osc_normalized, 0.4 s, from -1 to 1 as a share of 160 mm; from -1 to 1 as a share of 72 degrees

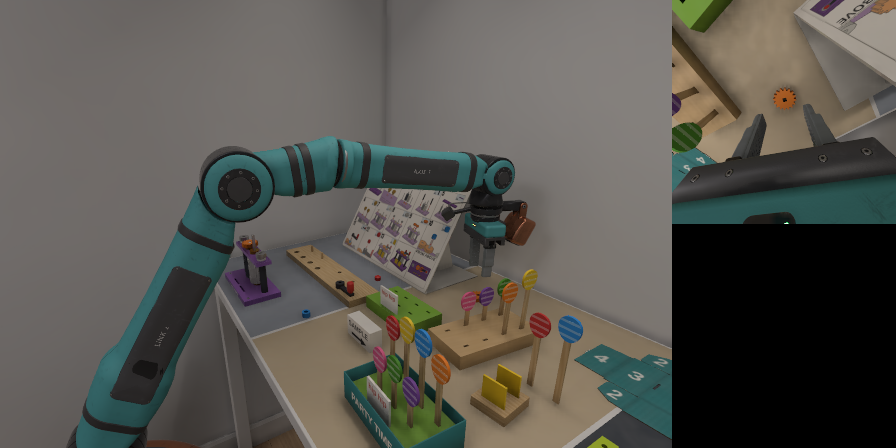R 808 -415 888, -1 1 -100, 67 74 0, 53. Base. Camera -48 -721 1281, 71 63 -31, 66 -75 -4

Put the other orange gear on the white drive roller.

[0.005, -0.003, -0.169, -0.003, -0.003, 0.000, 0.04, 0.000, 0.000, 0.000]
